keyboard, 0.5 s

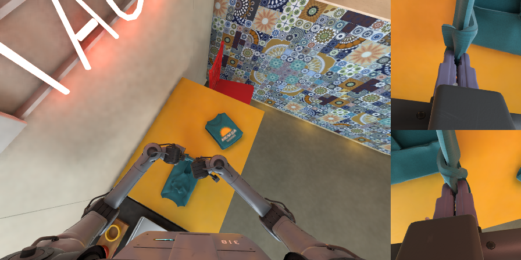R 36 828 68, 8 99 15, 44 -17 88, 7. L -85 828 127, 8 98 16, -44 17 -88, 7. Base. Camera 1766, 0 95 31, 100 0 0

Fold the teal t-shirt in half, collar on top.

R> a30 r6 s62 i3 l1 x2 L> a30 r7 s61 i2 l1 x2
